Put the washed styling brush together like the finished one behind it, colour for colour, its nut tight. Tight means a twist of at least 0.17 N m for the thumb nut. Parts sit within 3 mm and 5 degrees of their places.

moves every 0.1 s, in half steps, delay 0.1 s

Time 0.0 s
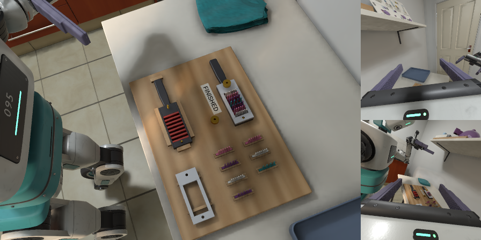C565 R448631249513507599596473489128e385678195 L462592340575507434434495425128e412644435

hold
B503500495
B510500485
B515500478
B513500481
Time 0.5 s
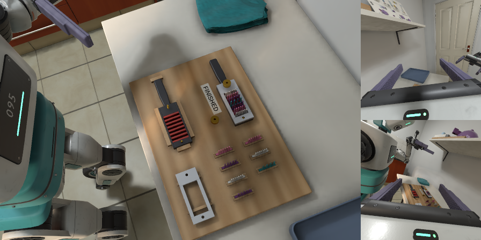C565 R449631247517507598595473485128e385678195 L467592337572507431431495427128e421644433

hold
hold
hold
hold
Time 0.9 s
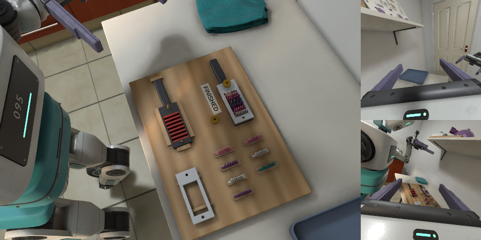C565 R449631246518507598595473484128e384678195 L469592336571507430430495429128e424644433

hold
hold
L512516496502502502460
L525536490507506503460
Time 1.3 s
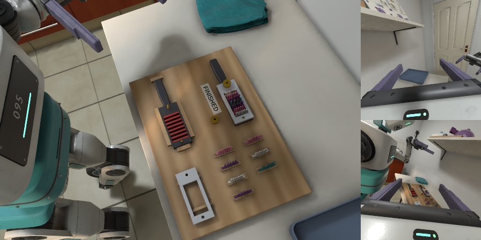C565 R449631246518507598595473484128e384678195 L470594335571508430430495429128e424645432

L542560485511510506460
L556578481515512508500
L565592478518514509460
L567596476518516511460
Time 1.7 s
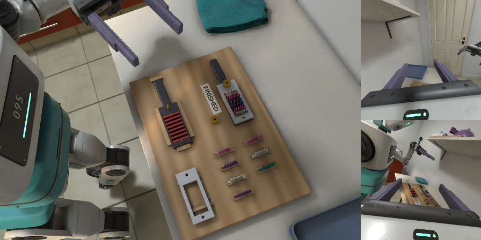C565 R449631246518507598595473484128e384678195 L481610331563519425424499435068e423652430

L565596476518516511480
L565596478520514509500
L568596479520514509500
L567596478520514509500
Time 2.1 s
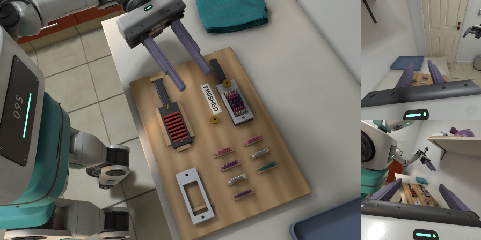C565 R449631246518507598595473484128e384678195 L496631326552535422417501445048e427657424

L567596478520514509500
L566596480518514511500
L566596480518514511500
L566594480520514509500
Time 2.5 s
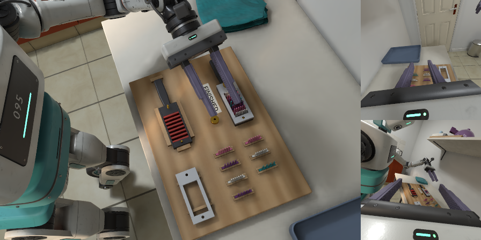C565 R449631246518507598595473484128e384678195 L511653321539549422411500455048e435658415

L566592482519514507500
L564590482515512508500
L560584483511508506500
L556574483509504503500
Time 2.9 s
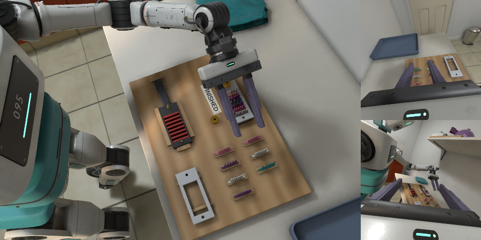C565 R449631246518507598595473484128e384678195 L524673317528560425407499464048e443656401

L543556489
L529538493
L516518498
hold
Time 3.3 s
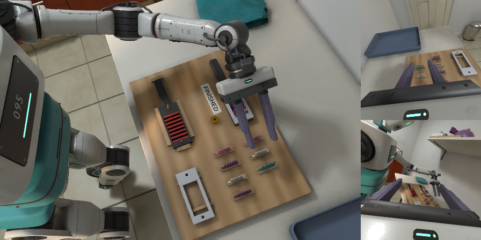C565 R449631246518507598595473484128e384678195 L531682315528561426406500465048e445656395

hold
hold
hold
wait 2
L502516502
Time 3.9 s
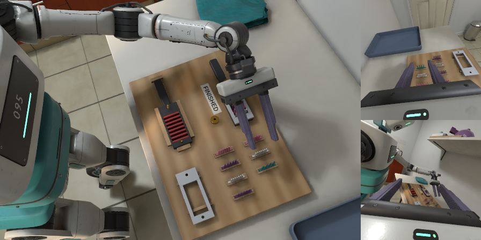C565 R449631246518507598595473484128e384678195 L531682315528561426407500465048e445657395

L503534504
L503550506
L503558506
L503564506
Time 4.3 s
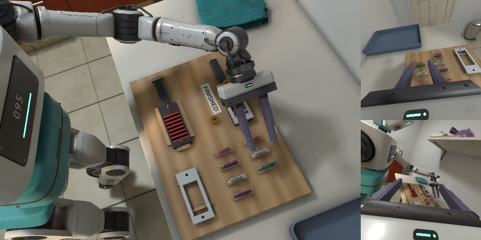C565 R449631246518507598595473484128e384678195 L532690316528561426407500464048e444660394

L503562506
L503546506
L503530504
L500514500
